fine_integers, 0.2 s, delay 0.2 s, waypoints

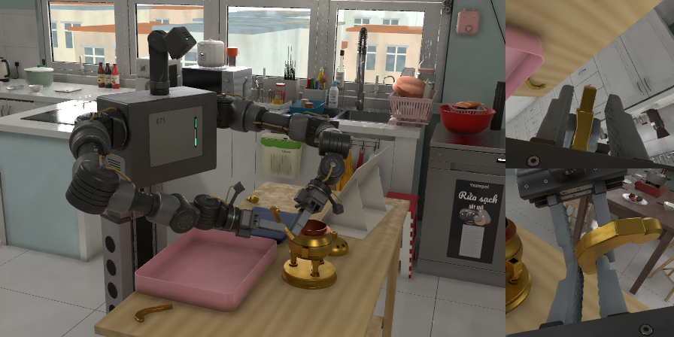R 592 -25 249, 60 76 -25, 77 -47 44, 15. L 618 7 237, -3 -71 -70, 77 -47 44, 32. Base. Camera 1530 -1134 842, -66 70 -28, 73 69 2
59244,-2483,24900,-17756,-14522,-17386,1472,61795,676,23670,21776,10079,-4587,3241,0,0,0

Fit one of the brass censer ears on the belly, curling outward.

59264,-2499,25000,-17741,-14522,-17404,44,61803,959,23670,21773,10030,-4642,3449,0,1,-15
